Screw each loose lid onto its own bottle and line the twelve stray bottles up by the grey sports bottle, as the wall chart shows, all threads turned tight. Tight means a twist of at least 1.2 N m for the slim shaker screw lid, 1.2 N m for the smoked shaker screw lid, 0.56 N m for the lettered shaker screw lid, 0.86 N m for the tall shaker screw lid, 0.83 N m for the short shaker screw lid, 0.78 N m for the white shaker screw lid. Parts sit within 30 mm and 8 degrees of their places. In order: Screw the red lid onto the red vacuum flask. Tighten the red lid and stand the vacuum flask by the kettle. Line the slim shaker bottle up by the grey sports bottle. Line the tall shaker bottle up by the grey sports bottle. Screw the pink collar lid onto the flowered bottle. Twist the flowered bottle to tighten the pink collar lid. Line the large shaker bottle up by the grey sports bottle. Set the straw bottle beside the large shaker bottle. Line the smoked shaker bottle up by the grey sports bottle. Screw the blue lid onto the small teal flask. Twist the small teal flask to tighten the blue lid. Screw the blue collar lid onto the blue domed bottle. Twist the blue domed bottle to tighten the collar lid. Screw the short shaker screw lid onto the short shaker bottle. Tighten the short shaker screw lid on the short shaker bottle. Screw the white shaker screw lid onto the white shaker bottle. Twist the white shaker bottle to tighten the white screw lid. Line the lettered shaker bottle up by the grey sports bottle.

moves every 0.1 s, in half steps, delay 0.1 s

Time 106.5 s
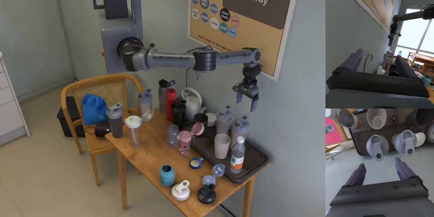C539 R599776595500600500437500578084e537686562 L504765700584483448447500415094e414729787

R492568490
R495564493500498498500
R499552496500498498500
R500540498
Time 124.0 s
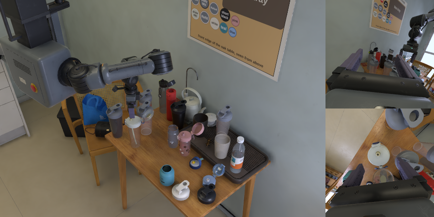C539 R449792608500600500500500600094e490685560 L377765663598483509509500400094e253730679

R499536496
R499550496500498500500
R498560498
R498556500e503550505
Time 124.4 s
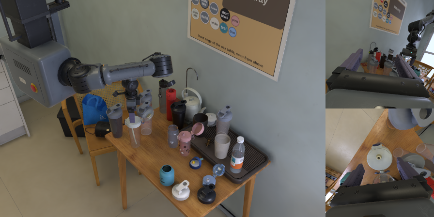C539 R448802608500600500499500600094e490692562 L378765663598483509509500400094e253730679

R498544500e502544498
R500532498500500500500
R502522500
R500512500
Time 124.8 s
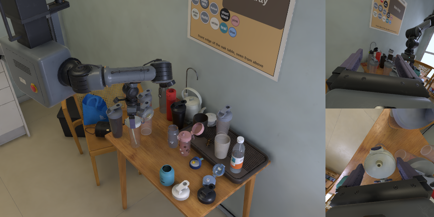C539 R448810608500600500498500600094e490699563 L377765663598483509509500400094e253730679

R500504500
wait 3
R500500500500500500460
R500500500500500500460
R500500500500500500460
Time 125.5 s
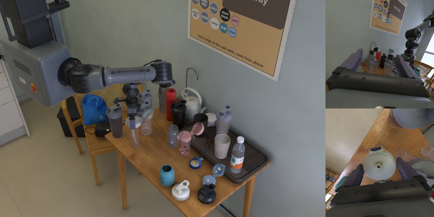C539 R448810608500600500498500600094e490700563 L377765663598483509509500400094e253730679

hold
R500500500500500500460
R500500500500500500490
R500500500500500500490
R500500500500500500490
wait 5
R500488500
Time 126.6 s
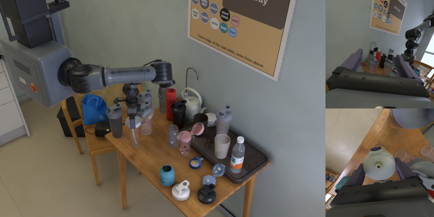C539 R448810608500600500498500600084e490700563 L377765663598483509509500400094e253730679

R500474500
R500458500500508500500
R500440500500520500500
R500418502500542500500
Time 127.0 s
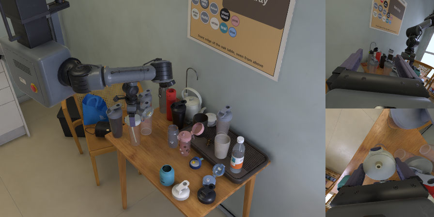C539 R448805607500600500501500600084e490697561 L377765663598483509509500400094e253730679

R500404500500564500500
R502400500498578500500e498446477
R502400500498588500500e496444477
R499404504500592500500e489432484
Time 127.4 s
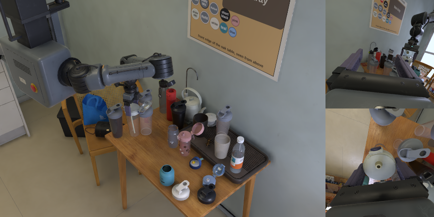C539 R448782608500600500551500586084e490683555 L377765663598483509509500400094e253730679

R499410506500592500500e484426487
R499414514500592500500e478424496
R498422522500594500500e479436502
R495428534500594500500e475434513
